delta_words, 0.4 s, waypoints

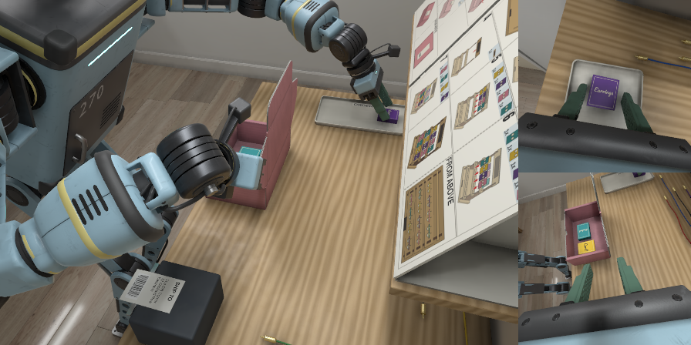R -42 483 518, 22 71 67, 95 -1 -31, 40. L 316 649 925, 55 82 -18, -32 0 -95, 56. Base. Camera 682, -2 69 73, 100 3 0

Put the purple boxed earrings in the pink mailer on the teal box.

R right 0 L right 7 down 14 near 2 tipaway 0 B500500500
